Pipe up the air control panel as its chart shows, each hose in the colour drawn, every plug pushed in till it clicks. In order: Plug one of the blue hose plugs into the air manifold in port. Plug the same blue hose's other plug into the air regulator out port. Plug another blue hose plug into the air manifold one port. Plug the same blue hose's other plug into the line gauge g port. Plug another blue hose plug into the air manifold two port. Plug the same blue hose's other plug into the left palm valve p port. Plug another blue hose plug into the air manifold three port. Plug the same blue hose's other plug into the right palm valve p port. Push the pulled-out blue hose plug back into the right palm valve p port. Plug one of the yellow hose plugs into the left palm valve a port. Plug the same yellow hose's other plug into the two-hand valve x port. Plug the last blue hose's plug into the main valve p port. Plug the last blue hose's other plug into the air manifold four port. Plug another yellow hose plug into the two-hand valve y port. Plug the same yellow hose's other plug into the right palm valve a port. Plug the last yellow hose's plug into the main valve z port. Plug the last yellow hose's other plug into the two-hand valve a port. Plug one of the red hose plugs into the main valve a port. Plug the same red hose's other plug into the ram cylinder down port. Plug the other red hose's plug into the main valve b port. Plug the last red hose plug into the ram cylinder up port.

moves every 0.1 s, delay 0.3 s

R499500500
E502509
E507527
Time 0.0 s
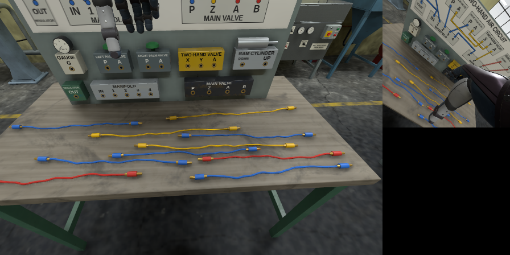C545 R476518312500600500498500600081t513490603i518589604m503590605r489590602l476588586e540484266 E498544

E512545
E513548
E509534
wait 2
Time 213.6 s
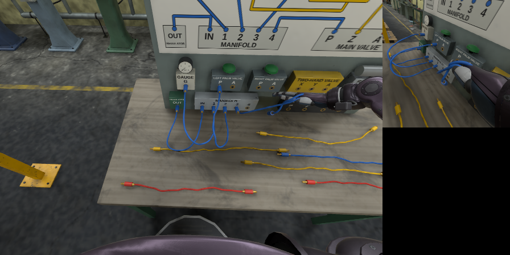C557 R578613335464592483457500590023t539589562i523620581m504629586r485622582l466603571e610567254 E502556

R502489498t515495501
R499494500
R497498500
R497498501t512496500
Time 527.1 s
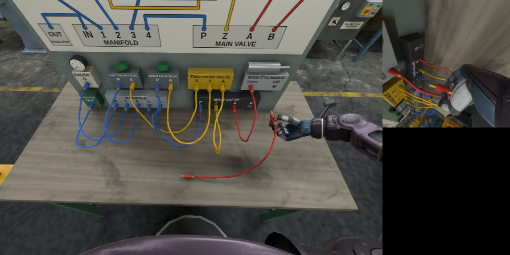C556 R566620336408491538493600506003t514526591i516547592m506537553r491536547l482535543e609571254 E502556

R490533530491510493500
R486526531493509494500
R484520531494507495500
R484514530496506496500
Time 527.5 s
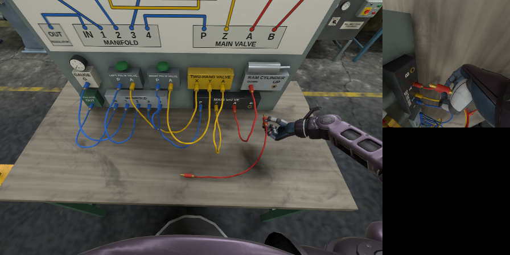C556 R567636347414506551503600493003t514526591i516547592m506537553r491536547l482535543e604579263 E502556

R486510527497504497500
R491505518
hold
hold
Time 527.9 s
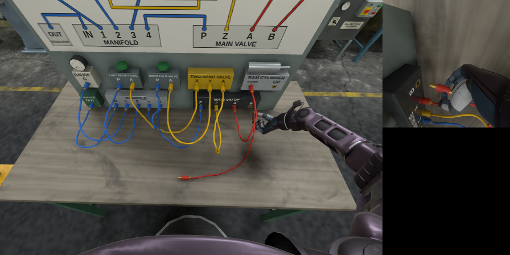C556 R561645360420515558508599485003t514526591i516547592m506537553r491536547l482535543e595584275 E502556

hold
hold
hold
R500499499
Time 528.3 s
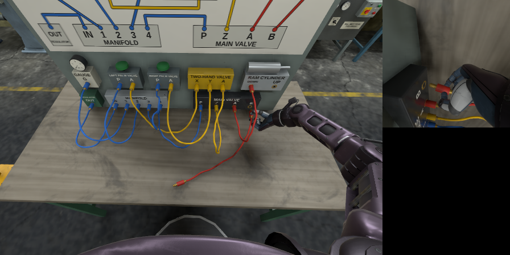C556 R560646363421516559508598484003t514526591i516547592m506537553r491536547l482535543e591586279 E502556

R500498499
hold
hold
hold
R497499502
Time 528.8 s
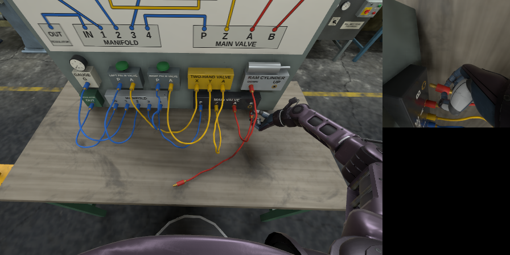C556 R560646363421516559508598484003t514526591i516547592m506537553r491536547l482535543e592585279 E502556

R495499505
R495499507
R497499507
R499499507
R499499506
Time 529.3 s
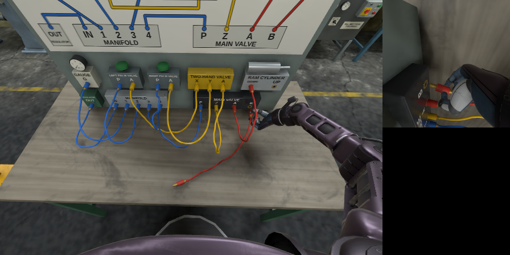C556 R559645364421516559508598484003t514526591i516547592m506537553r491536547l482535543e591586280 E502556

R499499504
hold
hold
R501499502
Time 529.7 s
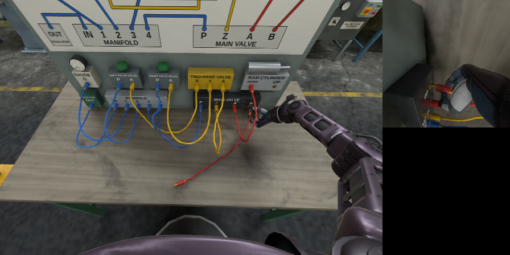C556 R559646367421516559508598484003t513526591i516547592m506537553r491536547l482535543e588586283 E502556

R503499502501500500500
R505499503502500500500
R505499504503500500500
R504499505
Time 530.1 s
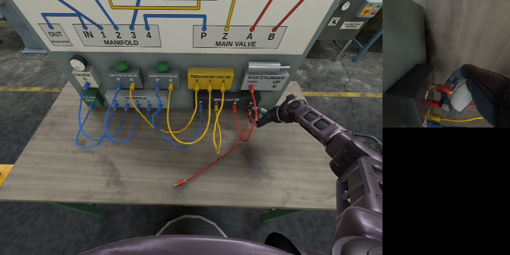C556 R559646367421516559508598484003t513526591i516547592m506537553r491536547l482535543e588586283 E502556

R502498507500501500500
R501498509498501500500
R501498510497501499500
R501498511497501499500
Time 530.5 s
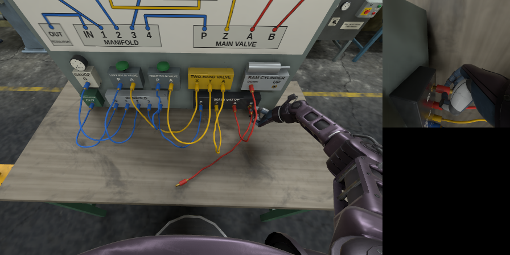C556 R561646368420514559508599487003t512526591i515547593m506537553r491536547l482535543e587587284 E502556

R500498512497501500500
R500498511497501500500
R500498509498501500500
R500498509499501500500
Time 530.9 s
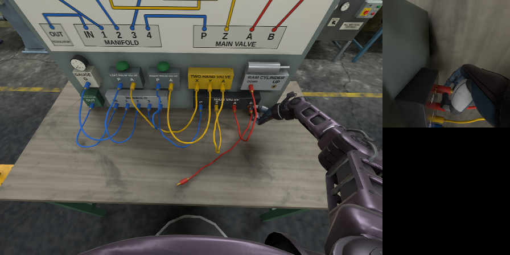C556 R561646371421517558509598482003t510527591i515547593m506537553r491536547l482535543e583587289 E502556

hold
R500498508500501500500
hold
hold
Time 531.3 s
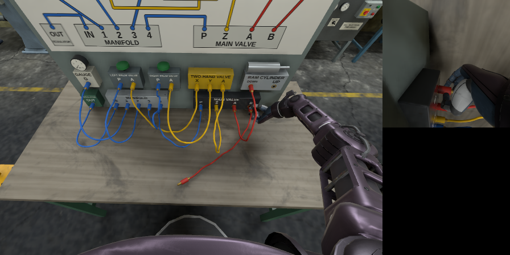C556 R561646372421519558508598479003t509527590i515548593m506537553r491536547l482535543e580586292 E502556

R500499502504500500500
R500499497507500500500
R500499495
R500499496
Rt507525482i507474477
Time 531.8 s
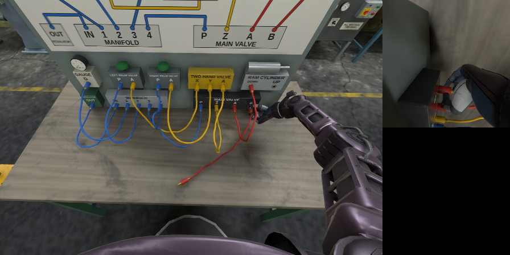C556 R561646371421517558508598482003t510527591i515547593m506537553r491536547l482535543e581586290 E502556

hold
hold
R500499497t506523485i506476481
Rt504513492i502489491m500500504r501498502l500500501
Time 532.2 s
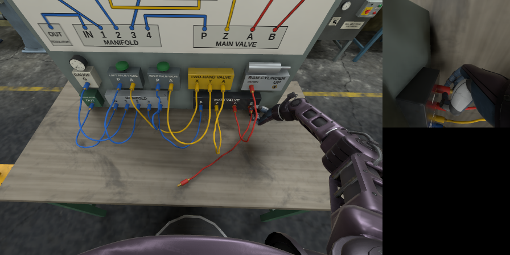C557 R561646370421516559508599485003t511526591i515547593m506537553r491536547l482535543e585587285 E502556

Rt503498498i500506498m500499508r501497504l500499504
Rt502492500i498513498m499500507r500499504l501498506
Rt501491501i495513499m499500505r500499504l501499506
Rt500493500i497509500r500500504
Rt500498499i499502500r500500502l500500503
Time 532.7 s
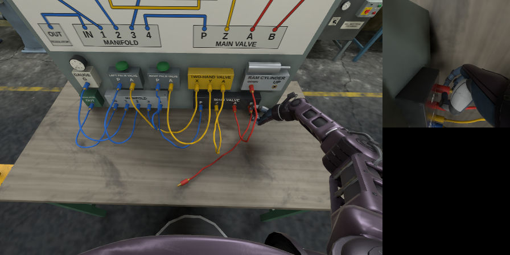C556 R561645370420515559508599485004t513526591i518549592m506537557r492534549l482534544e585587285 E502556

Rt500501499r500500502
R504497495501500499500t500501500r500500502l500500501
R515495487i500499500l500500499e516493489
R520490478503497498500
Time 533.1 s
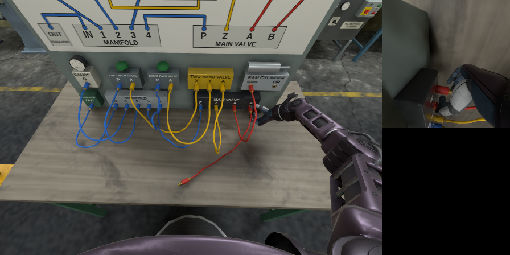C556 R561646369421515559508599485019t514517590i514562591m505537562r492534554l482533550e585587285 E502556

R517484469506493497500
R509479464510489495500
R504476462512487494500
R501476463513486493500
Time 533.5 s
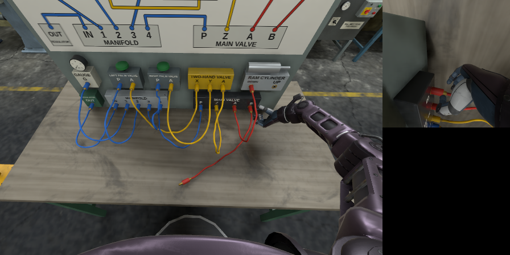C556 R566644365420516558510599487018t514518590i514560591m505537562r492534556l482533550e591585281 E502556

R501477464513486493500
R500477466513486493500
R498478467513485493500
R495478468512485493500
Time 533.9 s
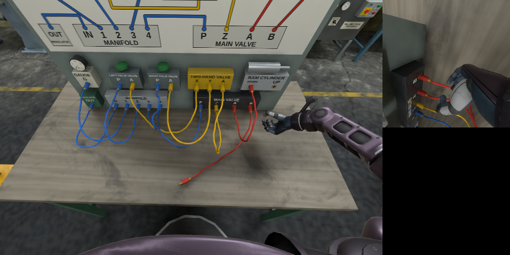C556 R569636351413515547519598504017t514518590i514560591m505537562r492534556l482533550e603578266 E502556

R492479469512486493500
R489480470513486494500
R486481472513485494500
R482482473513485493500
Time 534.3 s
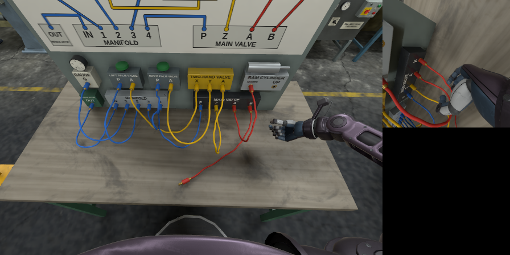C556 R568627337407517532526593525017t514518590i514560591m505537562r492534556l482533550e610570255 E502556

R479483474513486493500
R476484475512486493500
R474486476512486493500
R472488478512486493500
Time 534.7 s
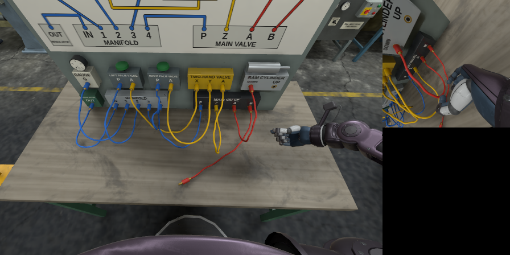C556 R563619325404522517527584546017t514518590i514560591m505537562r492534556l482533550e613562246 E502556

R470491480512486494500
R468494481513486494500
R466496482513486493500
R465498484513486493500
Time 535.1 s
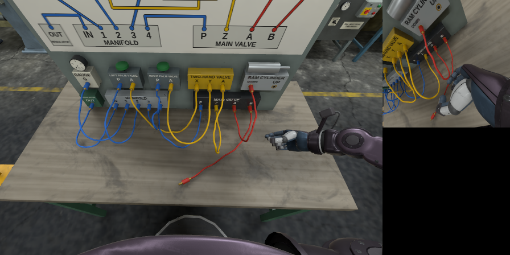C556 R553614315405530503525572565017t514518590i514560591m505537562r492534556l482533550e614557242 E502556

R464502486512486493500
R464506488512486493500
R464509490512486493500
R466512492513486493500
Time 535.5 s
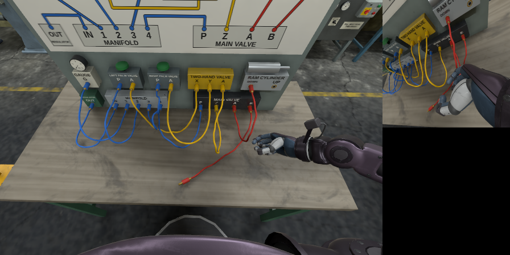C556 R541613307408539491517557581017t514518590i514560591m505537562r492534556l482533550e614557242 E502556

R467516493513487493500e492525518
R468519495513487493500e490528518
R470522498513486493500
R473526500512486493500
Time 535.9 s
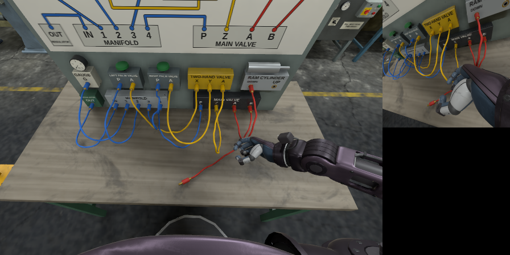C556 R527616303415550482505541591017t514518590i514560591m505537562r492534556l482533550e612566247 E502556

R475528501513486492500
R477529503513487492500
R479531504513487492500
R480532504512487493500
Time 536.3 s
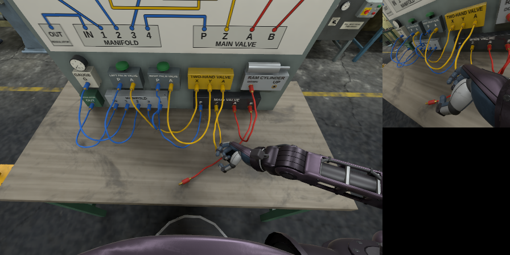C556 R516625301425561476490524596017t514518590i514560591m505537562r492534556l482533550e607578255 E502556

R480533504513486493500
R480533501512487493500
R478533496511488494500
R482526494508491495500
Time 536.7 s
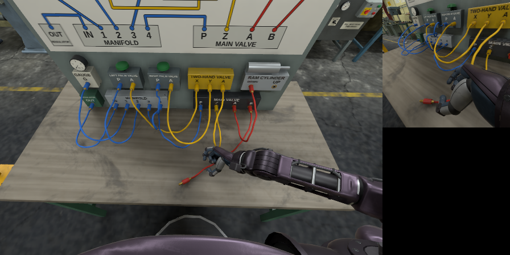C556 R508638303436573475473509596017t514518590i514560591m505537562r492534556l482533550e600589261 E502556

R490514496
R497504499502499499500
hold
hold
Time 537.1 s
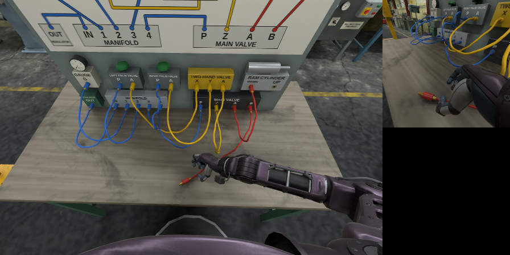C556 R500651302446581477458498591017t514518590i514560591m505537562r492534556l482533550e593598264 E502556

hold
hold
hold
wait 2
R491508496500501500500
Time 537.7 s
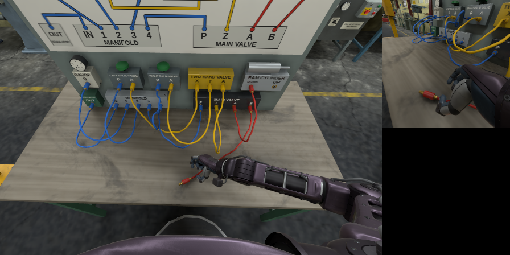C556 R500652302447582478457497590017t514518590i514560591m505537562r492534556l482533550e592599264 E502556

R483516491
R480519490500501500500
R484518492500501499500e486516495
R490516495e490511496
R495514497e493507497
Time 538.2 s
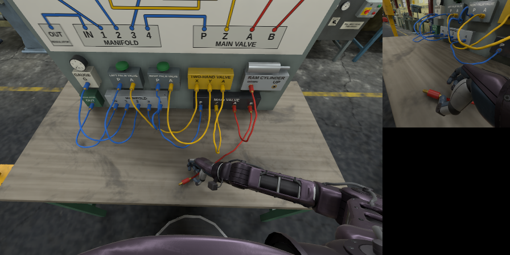C556 R496656300447582478458497591017t514518590i514560591m505537562r492534556l482533550e589602263 E502556

R497509498e496504498
hold
hold
Rt501504500i501495500
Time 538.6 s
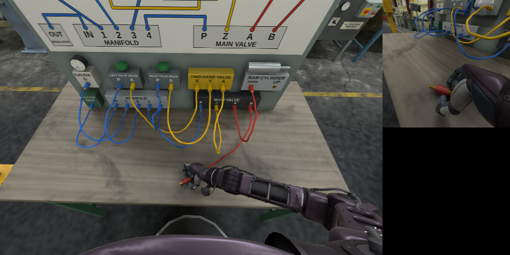C556 R492662298447582478459497591017t514518590i514560591m505537562r492534556l482533550e585607261 E502556

hold
R499500500t500504500i500495500
Rt500503500i500495500
Ri500495500
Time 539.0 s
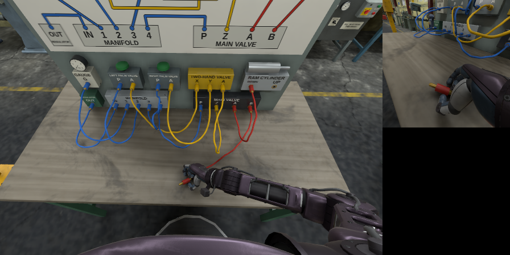C556 R492662298447582478458497591014t514520591i514558591m505537562r492534556l482533550e584608261 E502556

Rt500498500i501495500
Rt500497500i501495500
Ri501495500
Ri500495500
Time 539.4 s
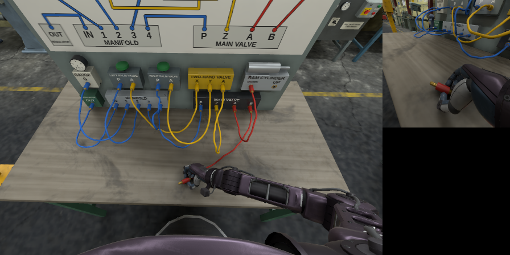C556 R492662298447582478458497591008t514523591i515552592m505536562r492534556l482533550e584608261 E502556

Ri500495500
Rt500506498i500496497
Rt502516494i503487491m500500498r500500498l500500498
Rt503524488i505481484m500500497
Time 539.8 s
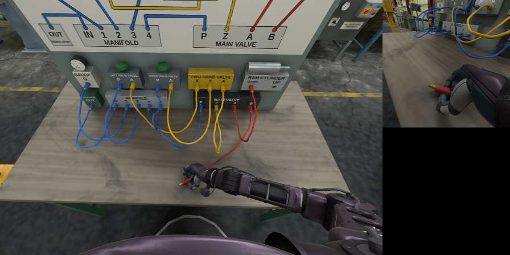C556 R492662298447582478459497591009t514520591i516547592m505536562r492534556l482533550e584608261 E502556

Rt503525486i505478482r500500497l501500498
Rt503524485m500500497l501501498
Rr500500498
Rt503524485i506477481m500500497r500500498l500500498
